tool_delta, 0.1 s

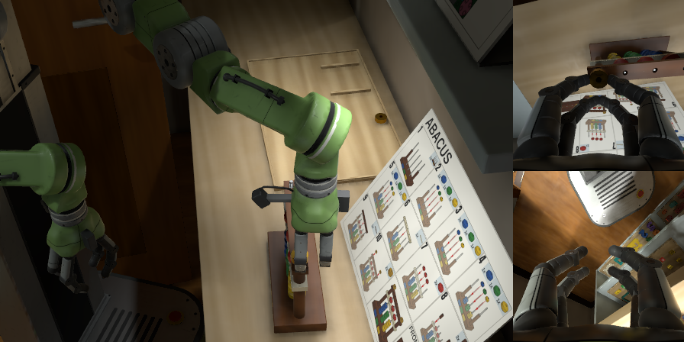R -338 940 799, 0 100 0, 69 0 72, 30, tips 18 -23 146, 18 23 147, -18 23 147, -18 -23 147. L 58 806 711, -1 100 1, 8 -1 100, 21, tips 19 18 146, 18 -18 146, -18 -4 147, -18 7 146. Base. Camera 982, -2 66 75, 100 4 0

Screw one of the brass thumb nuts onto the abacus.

R500500500500500500501t500499500i500501500m500501500r500499500 L502490501500500558485t500489495i500516494m500517492r500484492 B500500500
